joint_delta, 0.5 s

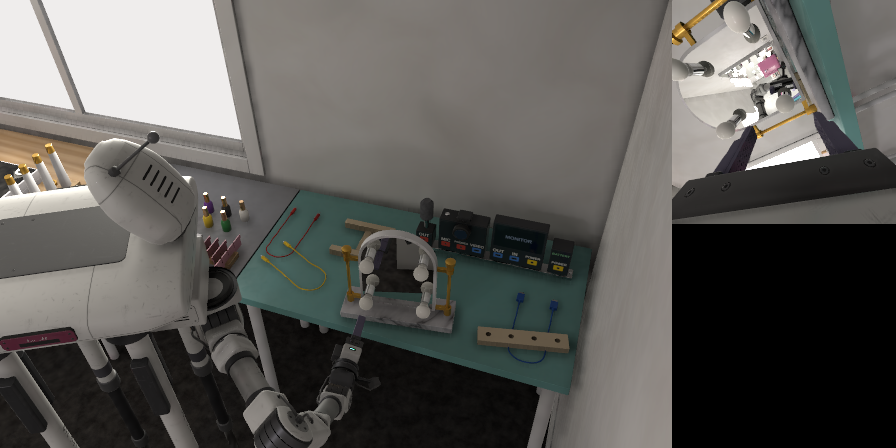R joints 71 96 -142 131 -122 -41 102, 575 105 88, 38 93 -1, -24 9 -97, 80. Torso joints 615. Base. Camera 482 -970 1415, 4 75 -66, 99 -12 -8

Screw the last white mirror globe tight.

done
